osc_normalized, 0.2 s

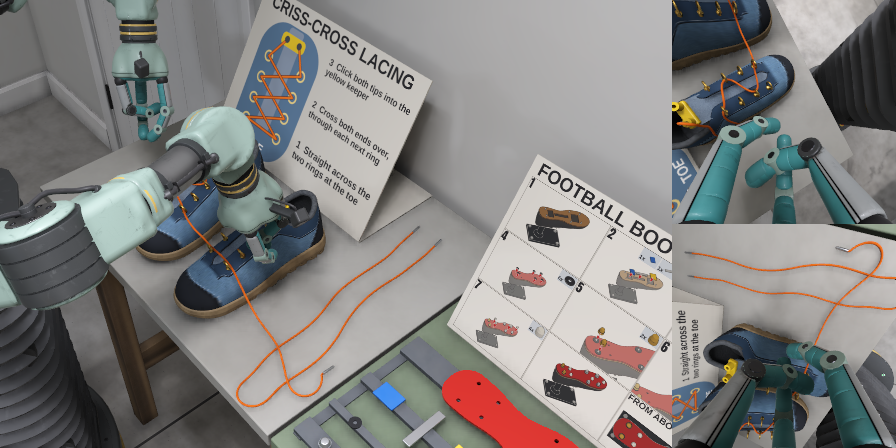R 594 -192 134, 26 7 -96, -95 -16 -27, 15, tips 0 24 114, 10 6 146, -10 6 146. L 453 109 155, -15 -45 -88, -87 -36 34, 21, tips 0 -28 100, 12 -7 146, -12 -7 146. Base. Camera 423 -1027 1000, 22 68 -70, 95 -31 0

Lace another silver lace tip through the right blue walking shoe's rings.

[0.030, -0.306, -0.146, 0.018, -0.079, 0.121, 0.79, 0.000, 0.000, 0.000, 0.000, 0.000, 0.000, 0.000, 0.000, 0.000, 0.015, -0.065, 0.009, 0.000, 0.001, -0.006, 0.70, 0.000, -0.001, 0.009, 0.000, 0.000, 0.000, 0.000, 0.000, 0.000, 0.000, 0.000, 0.000]
